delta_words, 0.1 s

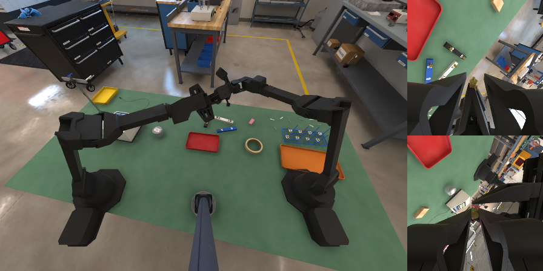R 15 436 489, -89 30 -34, 2 -74 -68, 10. L -6 436 477, 3 71 70, -44 -62 65, 26. Head 0 55. Camera 1508, 0 82 57, 100 0 0

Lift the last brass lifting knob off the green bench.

R right 12 up 3 away 3 tipaway 1 close 5 L left 3 up 4 near 8 tipnear 1 close 1
